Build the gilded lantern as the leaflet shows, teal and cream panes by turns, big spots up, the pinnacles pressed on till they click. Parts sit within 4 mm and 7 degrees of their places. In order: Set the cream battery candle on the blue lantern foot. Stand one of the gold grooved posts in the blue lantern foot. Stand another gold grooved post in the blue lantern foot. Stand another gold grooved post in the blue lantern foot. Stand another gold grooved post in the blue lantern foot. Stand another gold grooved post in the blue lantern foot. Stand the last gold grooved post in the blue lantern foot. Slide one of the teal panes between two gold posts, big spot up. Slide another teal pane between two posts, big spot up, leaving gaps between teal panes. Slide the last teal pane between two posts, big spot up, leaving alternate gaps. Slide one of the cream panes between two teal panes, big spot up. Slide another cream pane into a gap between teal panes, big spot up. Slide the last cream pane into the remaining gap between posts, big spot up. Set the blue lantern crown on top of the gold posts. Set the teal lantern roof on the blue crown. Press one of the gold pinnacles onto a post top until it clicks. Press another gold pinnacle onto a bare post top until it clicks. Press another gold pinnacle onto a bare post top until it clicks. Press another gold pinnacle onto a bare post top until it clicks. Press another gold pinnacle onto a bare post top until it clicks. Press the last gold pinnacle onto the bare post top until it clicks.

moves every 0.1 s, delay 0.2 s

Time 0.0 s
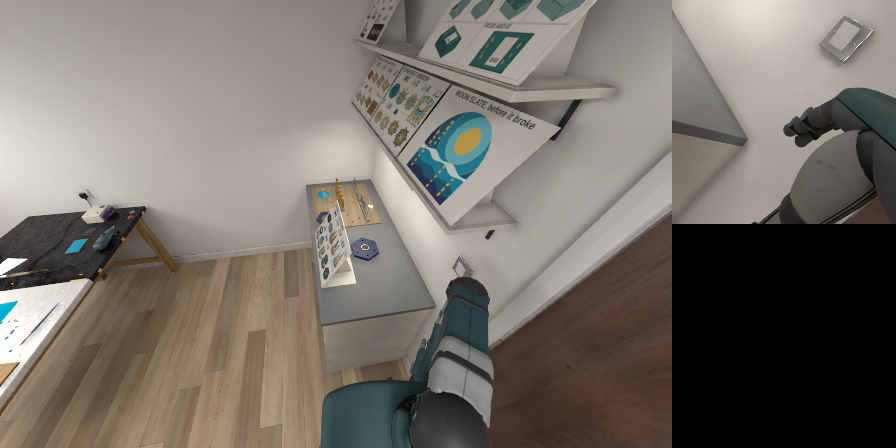C542 R578733326523588541552453571096t515488623i521606624m504606625e589637334

hold
B500500502
B501500506
B502500513
B503500521
B503500528
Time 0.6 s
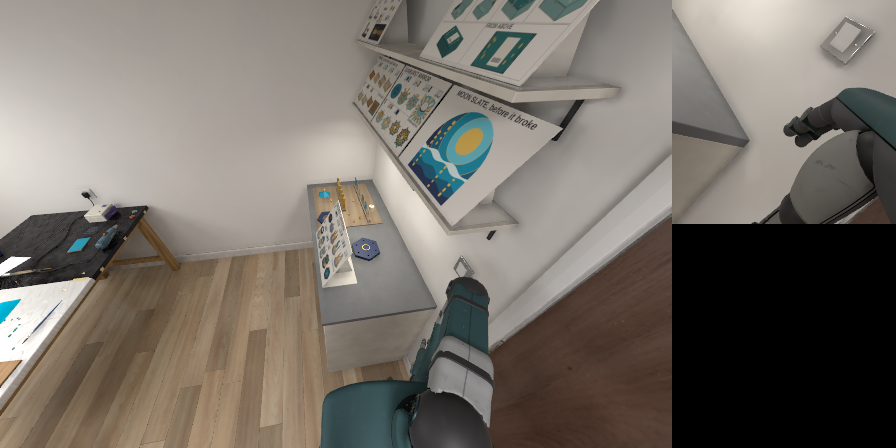C542 R578733326523588542552453571096t515488623i521606624m504606625e589637334

B504500534
B505500539
B506500545
R499500501 B506500551
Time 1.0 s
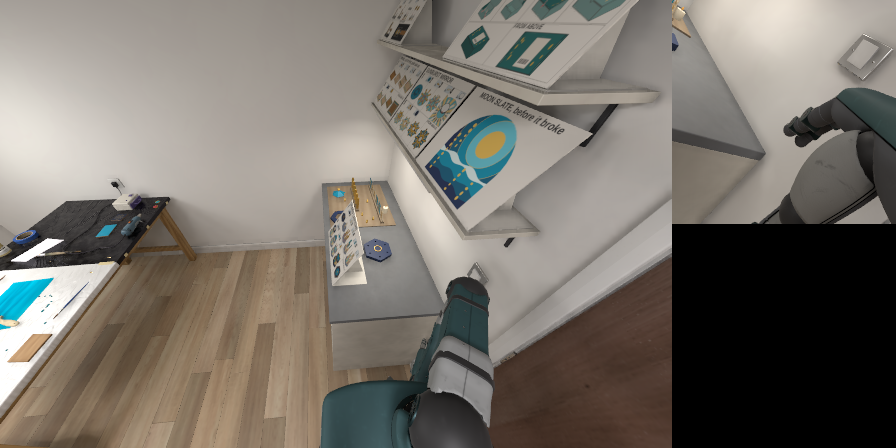C542 R578733326523588542552453571096t515488623i521606624m504606625e589637334

B507500557
B508500562
B508501567
B509501570
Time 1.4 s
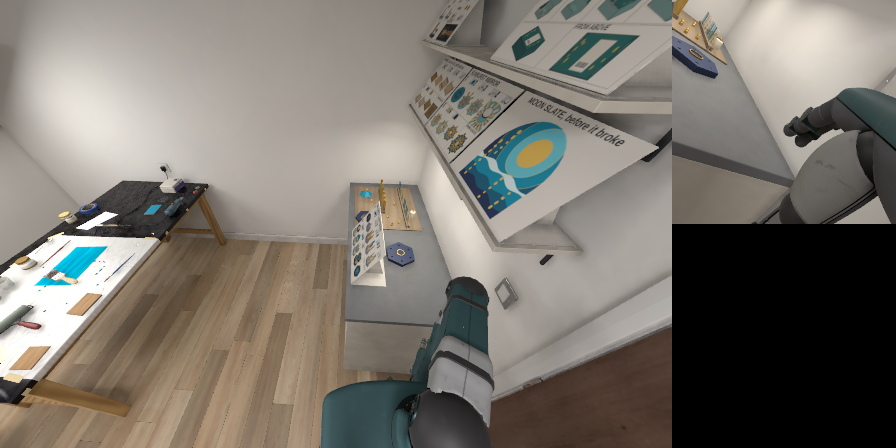C542 R578733326523588542552453572096t515488623i521606624m504606625e588636334

B509501573
R500500500500500500500 B510501577
B510501580
B511501583
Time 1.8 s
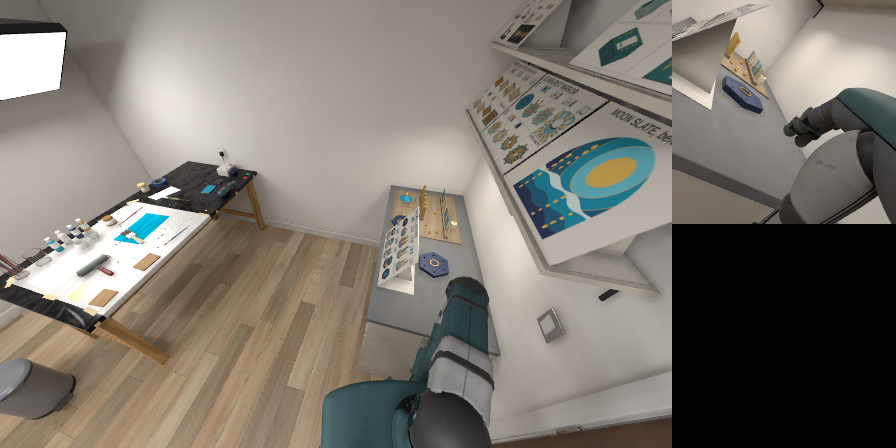C542 R578733326523588542552453572096t515488623i521606624m504606625e591636332

B511501585
R499500500 B511501587
B511501588
B511501588
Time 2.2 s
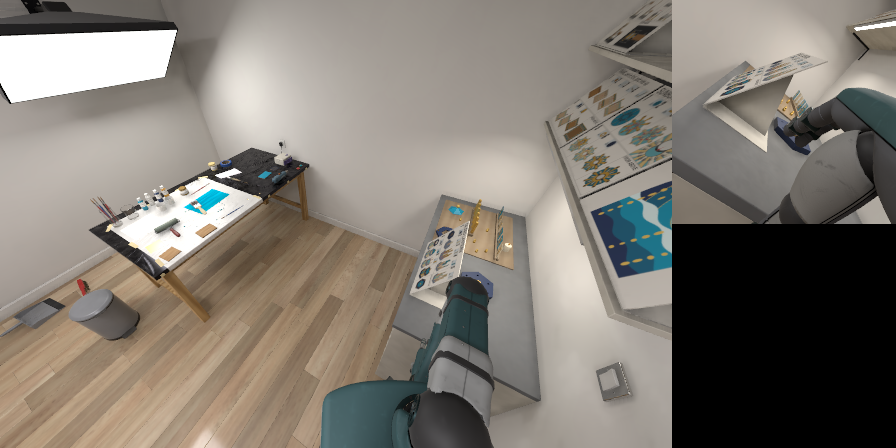C542 R578733326523588542551453572096t515488623i521606624m504606625e588636334

B511501587
B511501586
B510501586
B510501583
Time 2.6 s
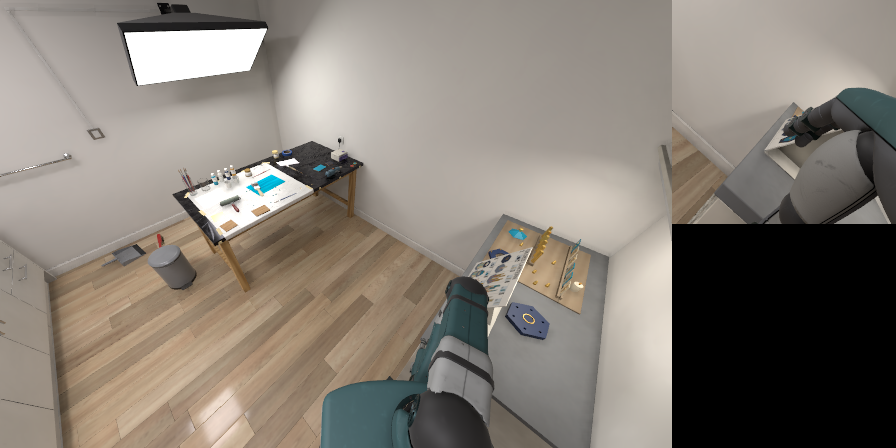C542 R578733326523588542551453572096t515488623i521606624m504606625e588637334

B510501581
B510501579
B510501576
B509501571
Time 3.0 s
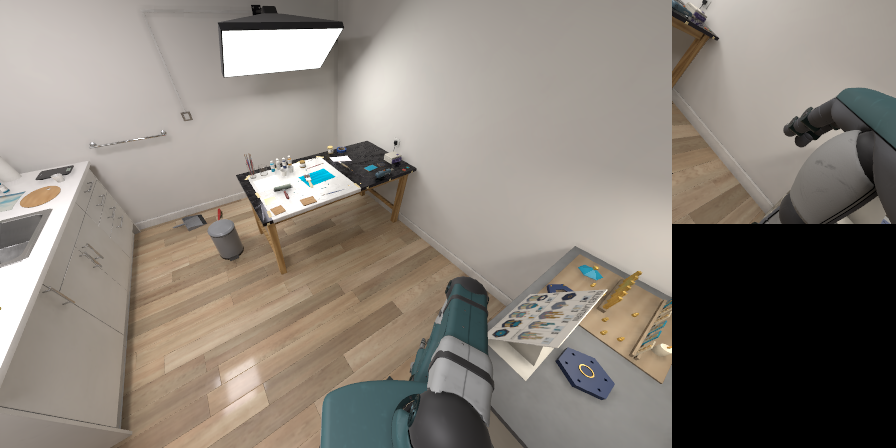C542 R578733326523588542551453572096t515488623i521606624m504606625e588637334

B508501567
B508501563
B507501559
R500500500 B507501553
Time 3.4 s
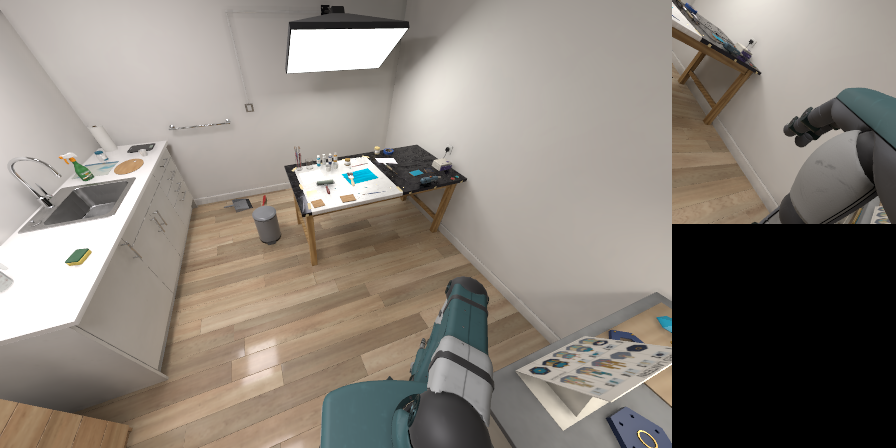C542 R578733326523588542551453572096t515488623i521606624m504606625e588637334

B506501547
B505501541
B504501535
B503501529
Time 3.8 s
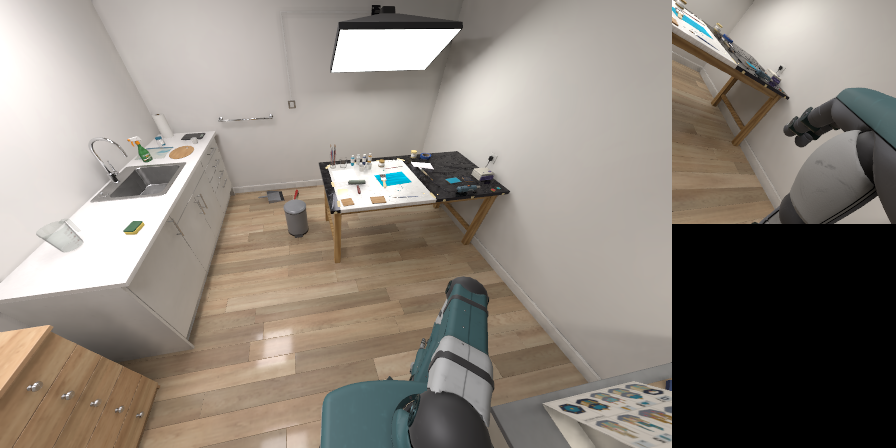C542 R578733326523588542551453572096t515488623i521606624m504606625e588637334

R501500500 B503501522
B502501516
B501501510
B501501503
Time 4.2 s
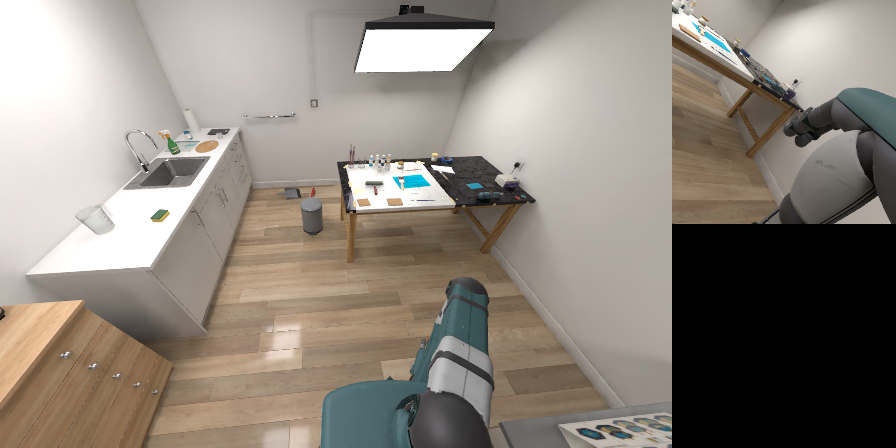C542 R578733326523588541552453572096t515488623i521606624m504606625e589636334

B503501498
B507501494
B511501490
B516500486
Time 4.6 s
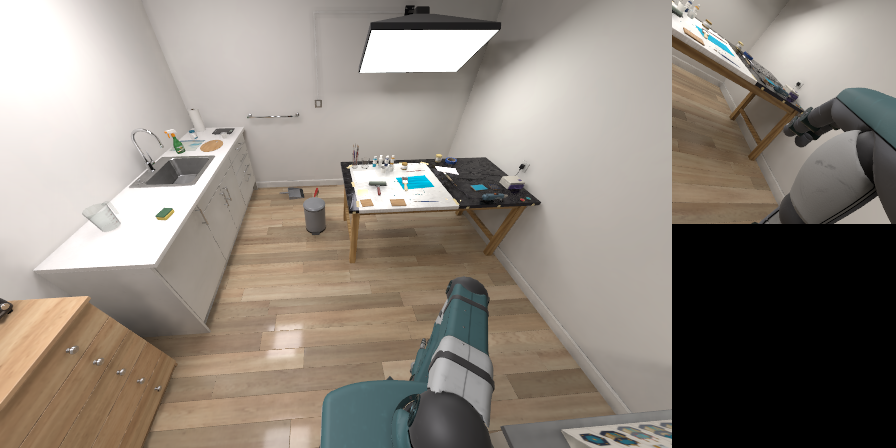C542 R578733326523588542552453571096t515488623i521606624m504606625e589636334

R500500500 B520500481
B524500478
B528500474
R501500500 B532499470
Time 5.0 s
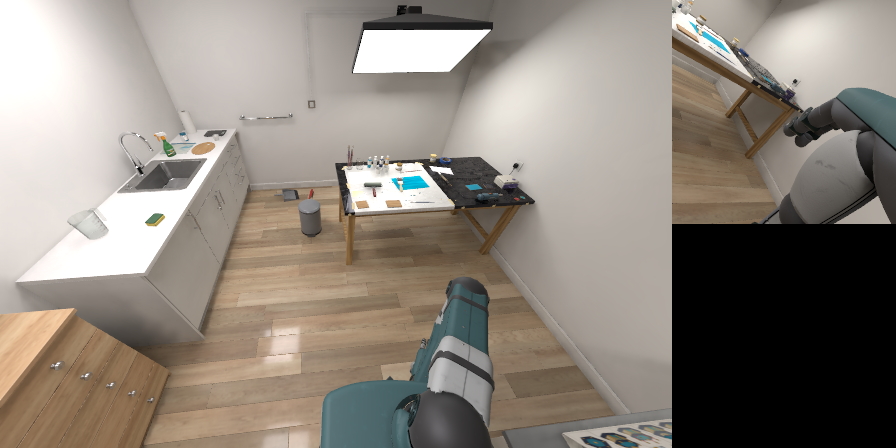C542 R578733326523588542552453571096t515488623i521606624m504606625e589637334

B536499465
R501500501500500500500 B540498464
B543498462
B547498460
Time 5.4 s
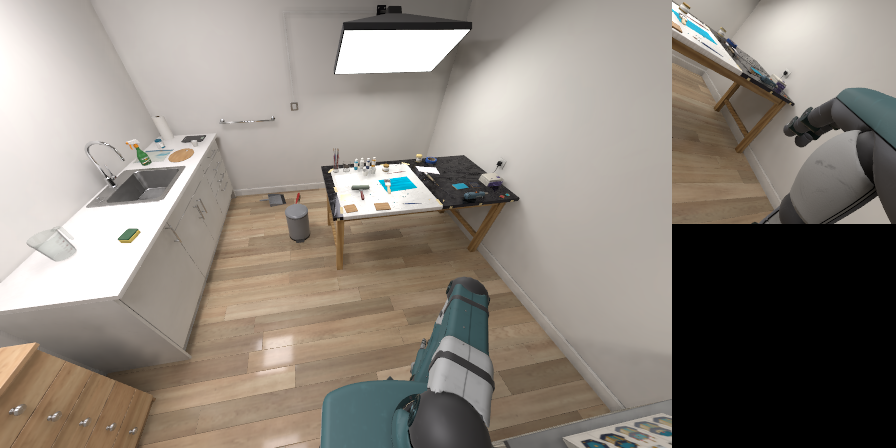C542 R579733326523588542552453571096t515488623i521606624m504606625e588636332

B550497458
B554497455
B557497455
B560496454
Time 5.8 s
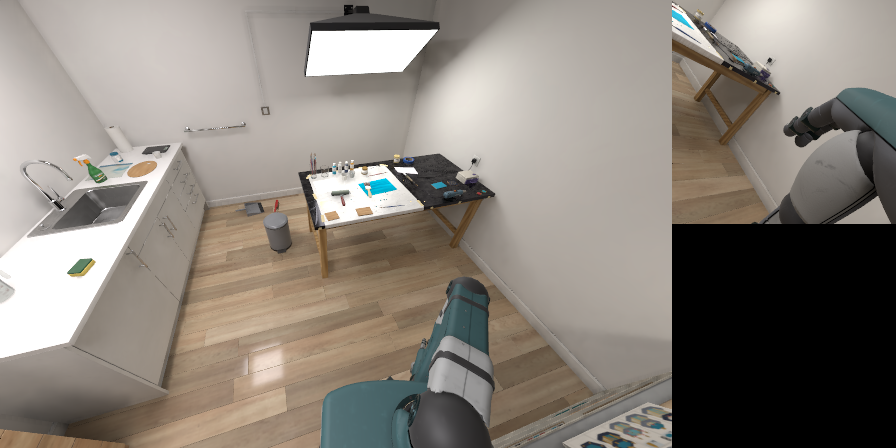C542 R579733326523588542552453571096t515488623i521606624m504606625e588636331

B562496451
B564496452
B567496452
B570496449
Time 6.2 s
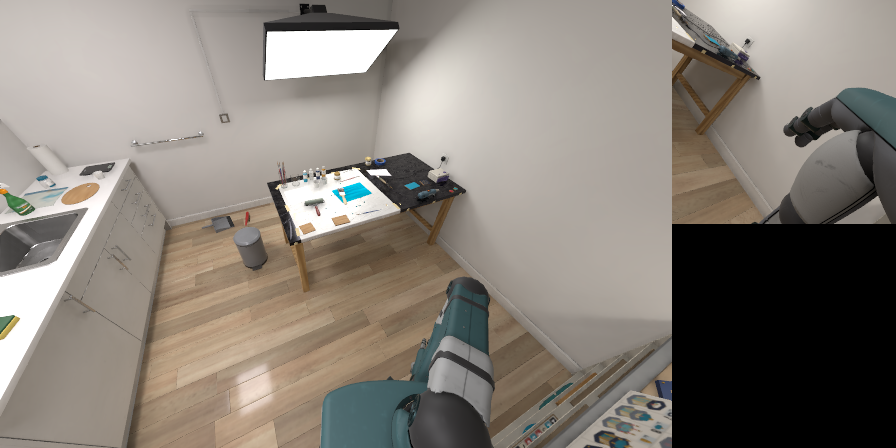C542 R579733326523588541552453571096t515488623i521606624m504606625e589636334

B571496449
B572495448
R501500499 B574495446
B576495446
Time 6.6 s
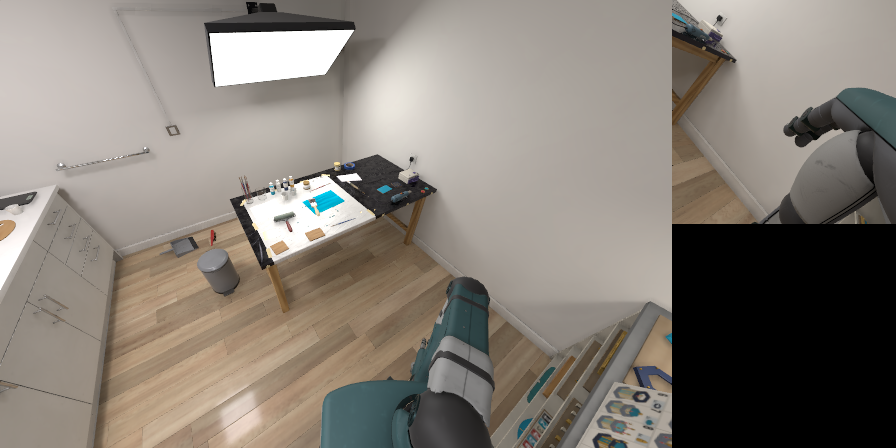C542 R579733326523588541552453571096t515488623i521606624m504606625e589636333

B577495447
B577495445
B578495444
B578495444
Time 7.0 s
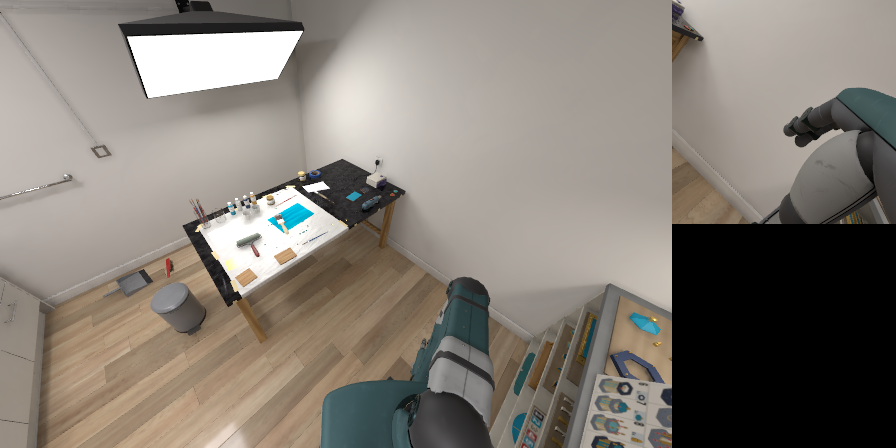C542 R579733325523588541552453571096t515488623i521606624m504606625e589636333

B578495444
B578495444
B578495444
B577496445
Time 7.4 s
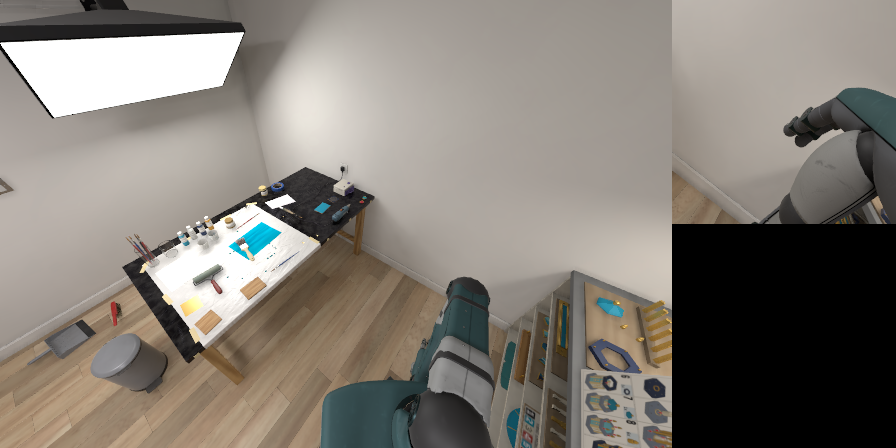C542 R579733326523588541552453571096t515488623i521606624m504606625e589636334

B576496447
B575496447
B574496447
B572496449
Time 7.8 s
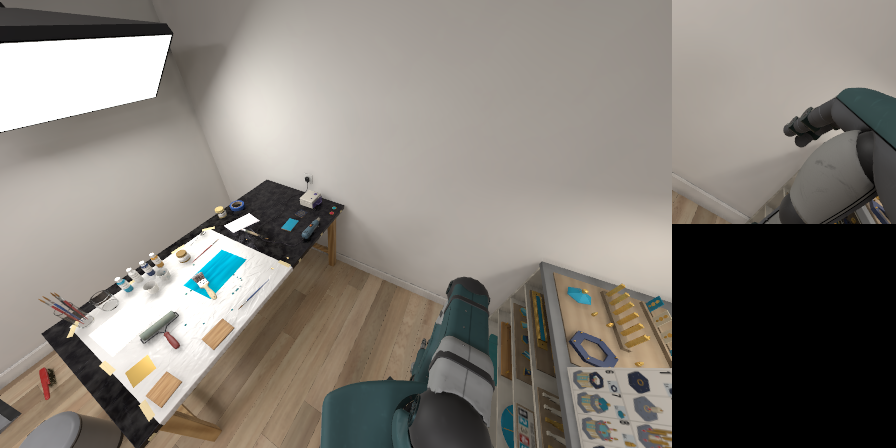C542 R579733326523588541552453571096t515488623i521606624m504606625e589636334

B571497450
B569497452
B567497453
B563497454
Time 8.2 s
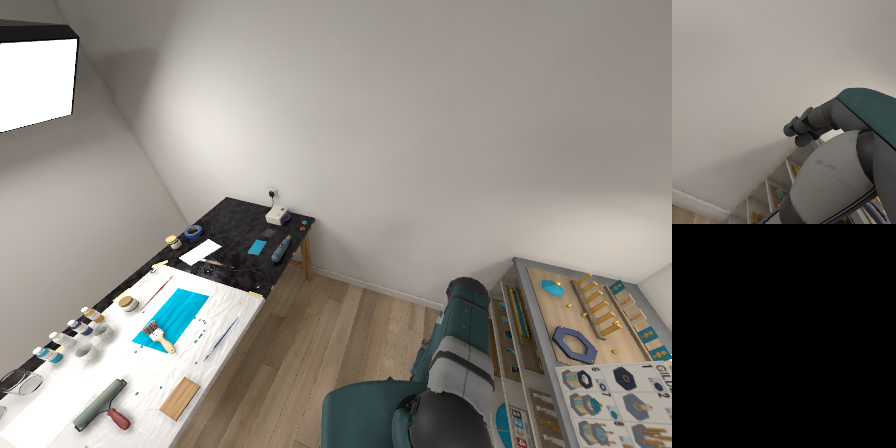C542 R579733326523588541552453571096t515488623i521606624m504606625e589636334

B561497457
B559498459
B556498462
B553498462
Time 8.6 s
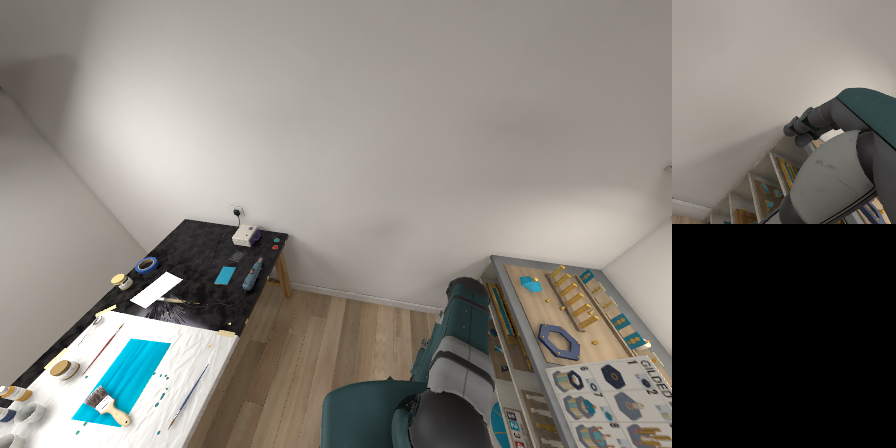C542 R579733326523588541552453571096t515488623i521606624m504606625e589636334

B549498464
B547499468
B543499471
B539499473
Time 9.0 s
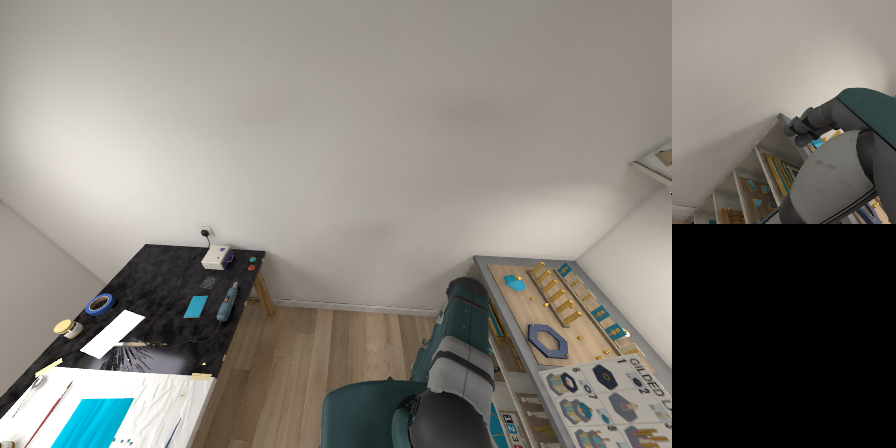C542 R579733326523588541552453571096t515488623i521606624m504606625e589636333

B535499475
B532499478
B528500481
R499500500 B524500485
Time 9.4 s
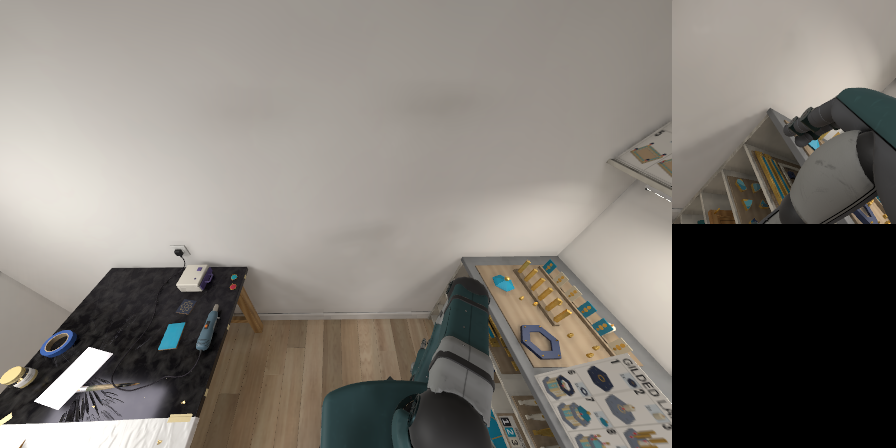C542 R579733326523588541552453571096t515488623i521606624m504606625e588636332

B519500487
B515500488
B511500490
B507500493
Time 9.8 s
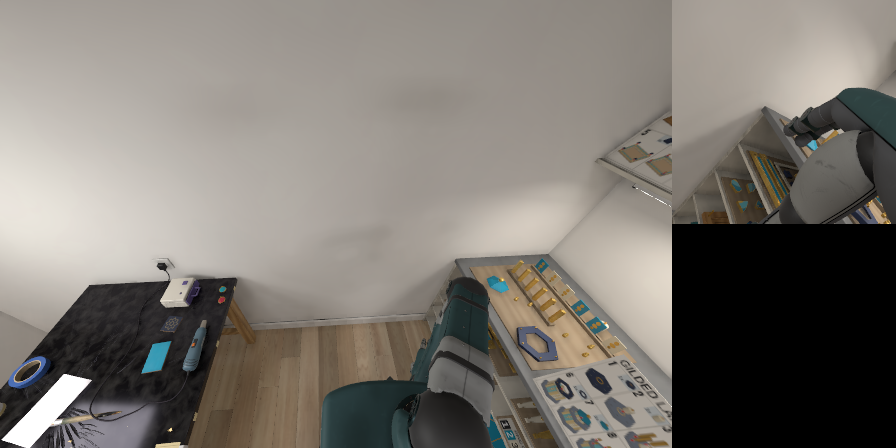C542 R578733326523588541552453571096t515488623i521606624m504606625e589637333

hold
B503500493
B507500485
B512500475
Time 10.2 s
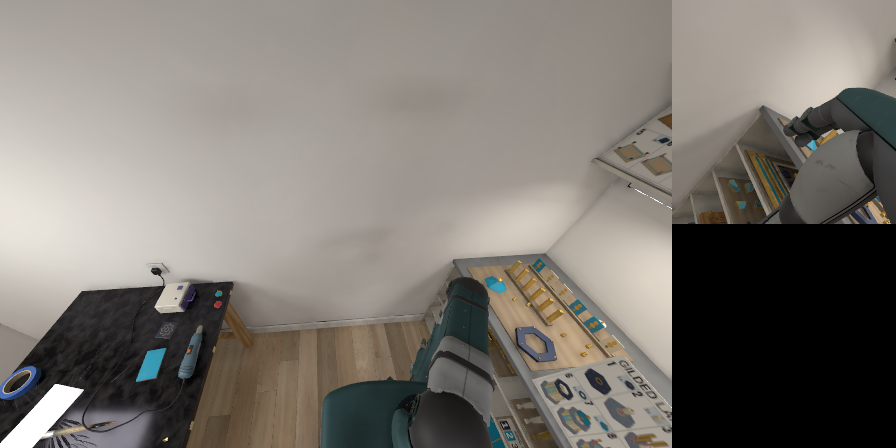C542 R578733326523588542552453571096t515488623i521606624m504606625e589637334

B517499467
B521499459
B526499452
R501500500 B529499445
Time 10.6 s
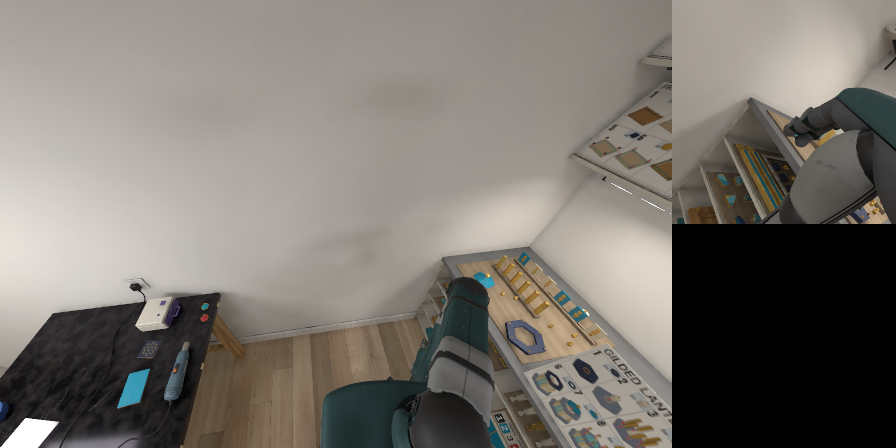C542 R578733326523588542552453571096t515488623i521606624m504606625e589637334

B533498436
B536498429
B539497426
B540497422
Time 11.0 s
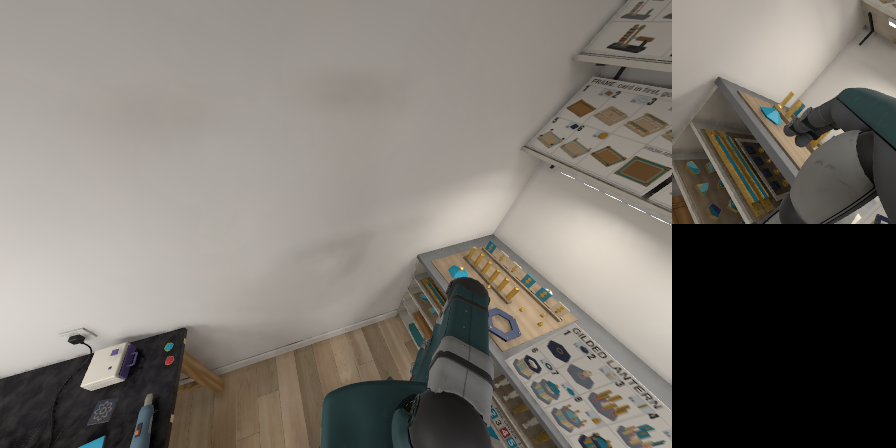C542 R579733326523588541552453571096t515488623i521606624m504606625e589637334

B541497418
R501500500 B542497418
B543497417
B542497418
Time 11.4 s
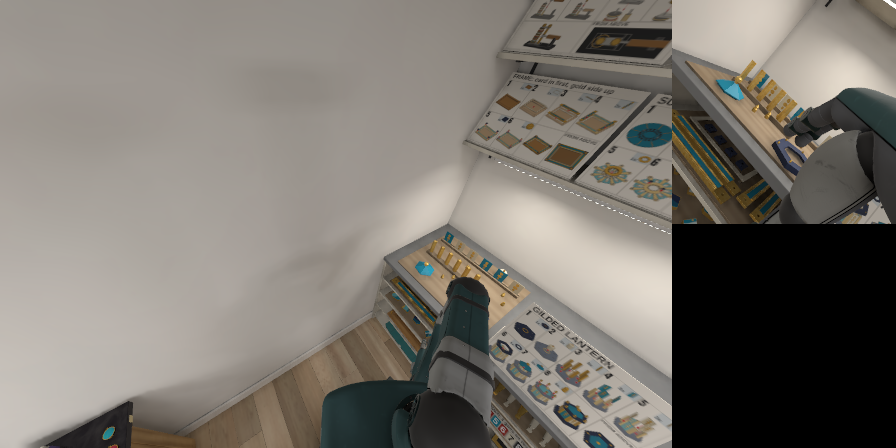C542 R579733326523588541552453571096t515488623i521606624m504606625e586637333

B541497419
B539497422
B537497427
B534497433
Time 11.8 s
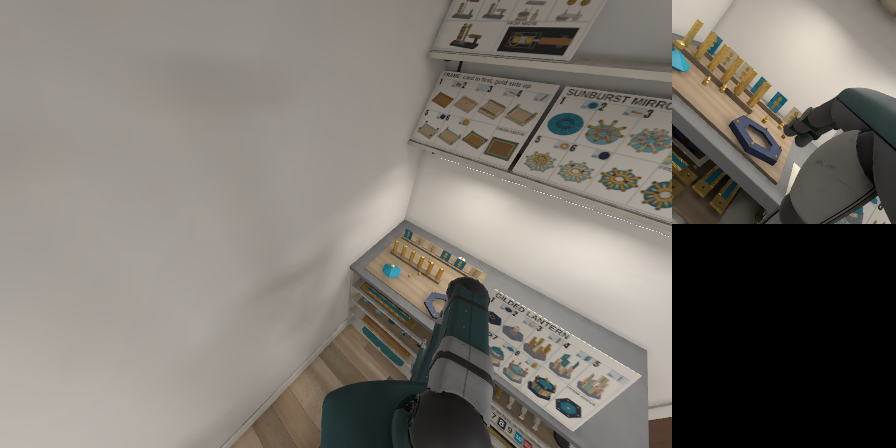C542 R579733326523588541552453571096t515488623i521606624m504606625e587636333

B531497441
B526498449
B523498457
B518498465
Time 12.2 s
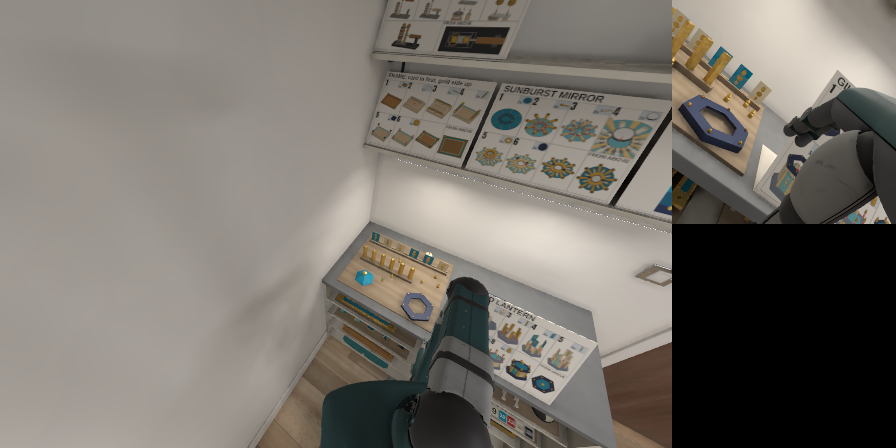C542 R579733325523588541552453571096t515488623i521606624m504606625e589636333

B514499473
R499500500 B508499484
B504499492
hold
